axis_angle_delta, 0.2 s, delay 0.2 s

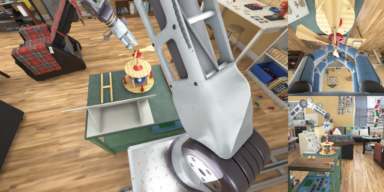R 841 102 337, 6 -56 -82, 100 9 1, 12, tips 18 -14 146, 18 14 146, -18 14 147, -18 -14 146. Base. Camera 230 174 703, 55 -13 -82, -22 -98 0

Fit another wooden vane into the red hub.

position: 0.0 0.0 3.7; rotation: -0.84 0.45 -0.30 0.1; gripper: 1.2; index: 0.0 0.0 0.0; middle: 0.0 0.0 0.0; ring: 0.0 0.0 0.0
base: 0.0 0.0 0.0
